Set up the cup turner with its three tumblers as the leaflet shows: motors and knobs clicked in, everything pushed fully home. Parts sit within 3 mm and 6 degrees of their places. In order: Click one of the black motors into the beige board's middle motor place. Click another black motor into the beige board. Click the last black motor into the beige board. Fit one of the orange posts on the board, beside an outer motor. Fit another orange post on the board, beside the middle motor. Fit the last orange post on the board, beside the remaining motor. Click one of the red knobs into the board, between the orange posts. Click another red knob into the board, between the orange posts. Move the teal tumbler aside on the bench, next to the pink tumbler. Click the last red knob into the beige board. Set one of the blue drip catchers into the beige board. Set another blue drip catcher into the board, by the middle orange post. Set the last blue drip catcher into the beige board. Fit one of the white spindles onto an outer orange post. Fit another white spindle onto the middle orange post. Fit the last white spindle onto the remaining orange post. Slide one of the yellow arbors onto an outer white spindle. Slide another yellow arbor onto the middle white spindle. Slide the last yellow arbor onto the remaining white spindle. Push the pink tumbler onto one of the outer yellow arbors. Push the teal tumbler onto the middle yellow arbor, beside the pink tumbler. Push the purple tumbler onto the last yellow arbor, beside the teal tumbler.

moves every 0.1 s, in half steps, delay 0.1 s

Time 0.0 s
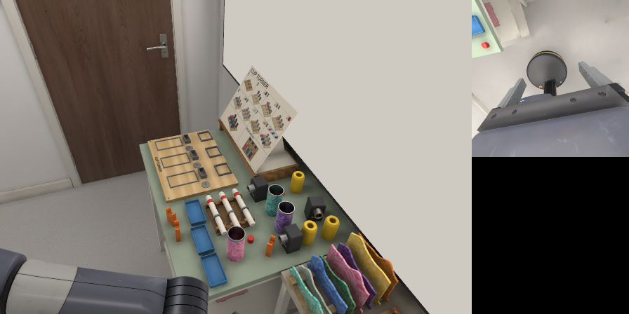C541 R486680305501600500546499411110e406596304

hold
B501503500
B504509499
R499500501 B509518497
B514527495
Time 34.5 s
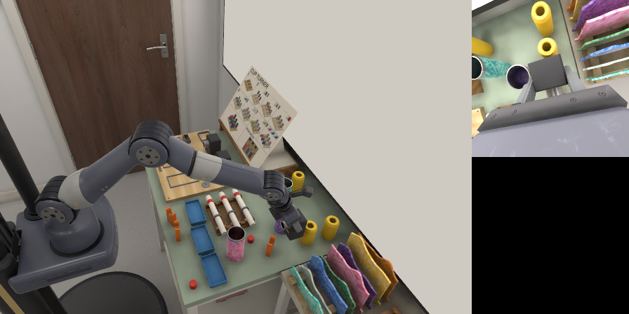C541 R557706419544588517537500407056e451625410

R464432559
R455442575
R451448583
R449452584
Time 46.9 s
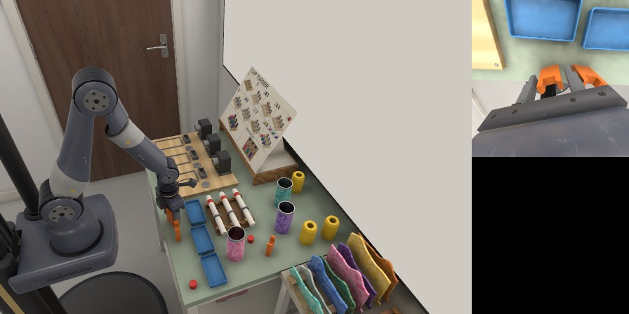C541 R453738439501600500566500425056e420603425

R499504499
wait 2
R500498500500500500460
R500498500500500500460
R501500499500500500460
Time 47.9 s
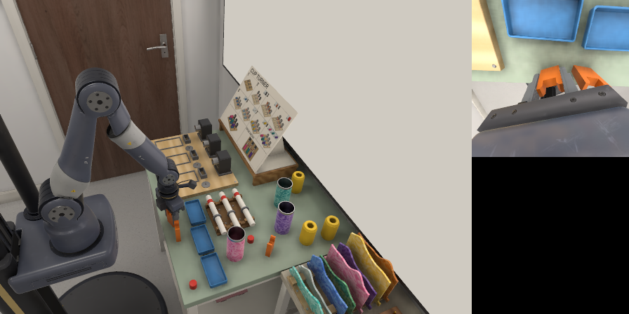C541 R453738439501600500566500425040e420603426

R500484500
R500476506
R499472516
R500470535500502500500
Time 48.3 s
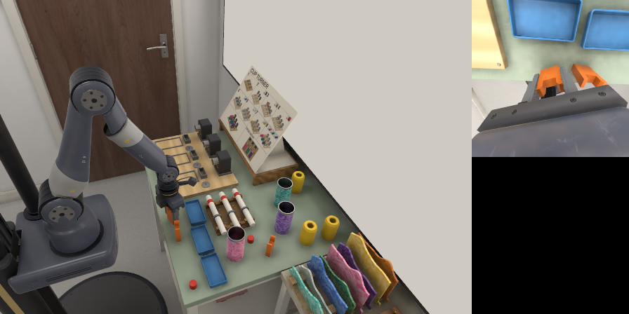C541 R453734441501600500566499425040e416601425

R498472558500506500500
R499472581500508500500
R496468595500508500500
R498466602501508501500
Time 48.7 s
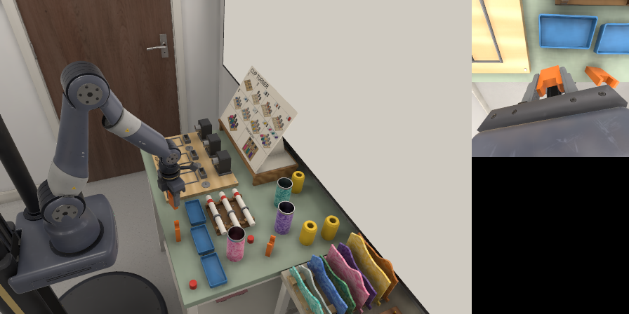C541 R453727458501600499562499422040e412601430

R500466603501508501500
R498468605501508501500
R497472606501508501500
R498480605500508500500
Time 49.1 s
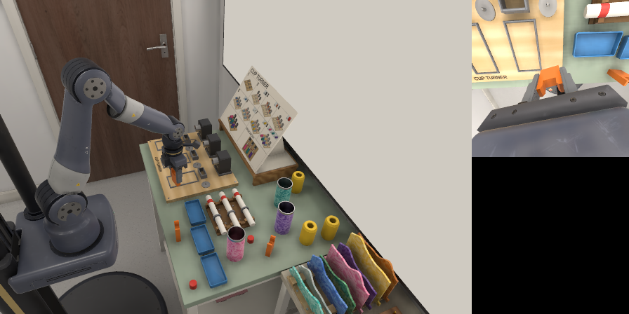C541 R453720481500600499557499418040e410603439

R498484608501510499500
R498486608503510500500
R498486608503508500500
R498488608501508501500
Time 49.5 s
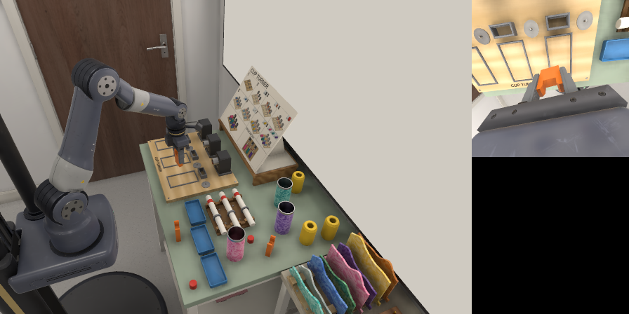C541 R452717505501600500551499414040e412609451

R498492608500510500500
R500498609501510499500
R498504608503508500500
R498508608503508500500
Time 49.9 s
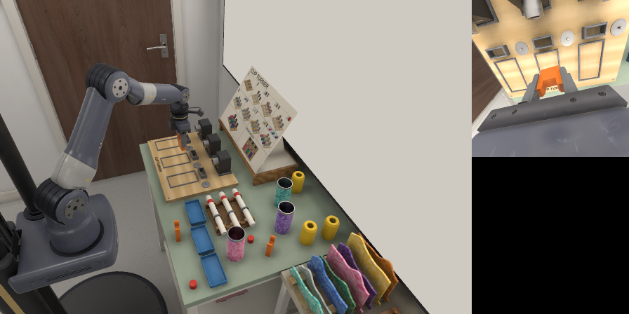C541 R452716530500600500545500411040e414620465

R498510605501510499500
R498510599500508500500
R498510593501508501500
R501510572503506500500
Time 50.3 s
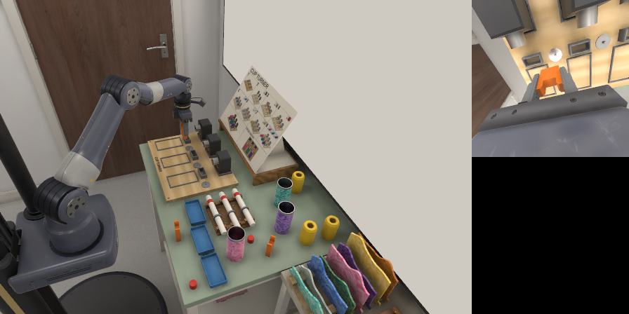C541 R452719552500600499539499408040e416637479

R500512547
R499518524501502499500
R499522507
R499518499
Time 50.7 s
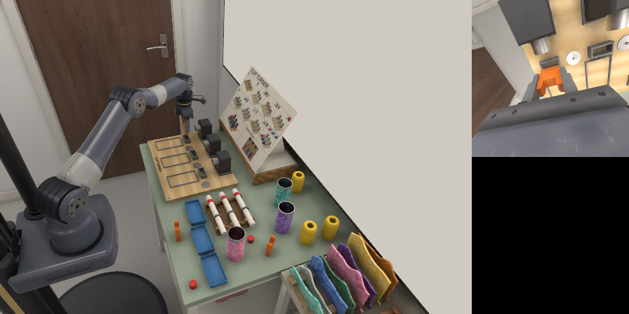C541 R452723559501600500537500407040e417646484

R500510497
R500504497
hold
hold
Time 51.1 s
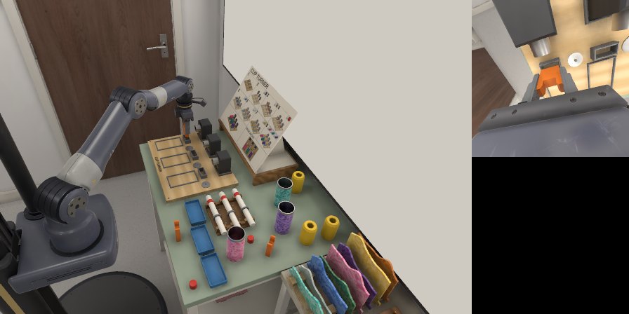C541 R452725559501600500537500407040e417646485

R497498497
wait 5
R500496497
hold
hold
hold
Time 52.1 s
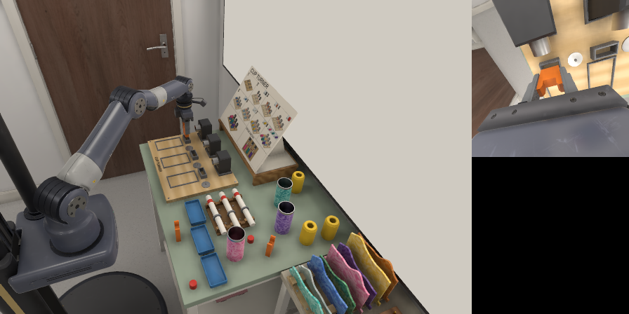C541 R452725559501600500537500407040e417646484

R498500496
R498504496501500501500
R500508497
R501510496
R500518497
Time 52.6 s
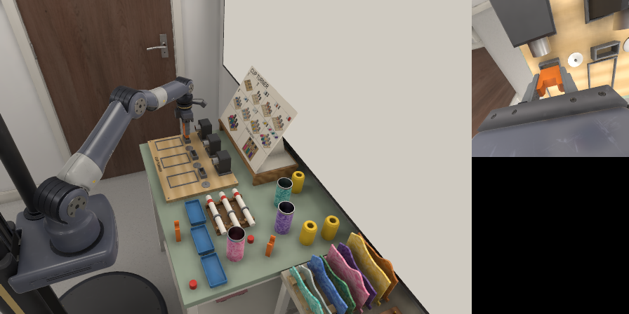C541 R452727559500600501537501407040e417646484

R500524497
R500524497
R498522496
R498514496
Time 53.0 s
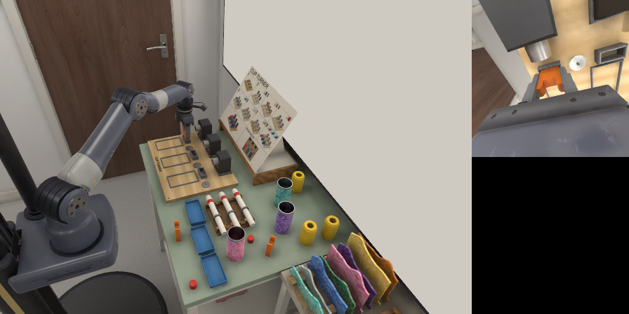C541 R452732559500600501537501407040e418649485

R498506496
R498502496
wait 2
R498502496500500500525
hold
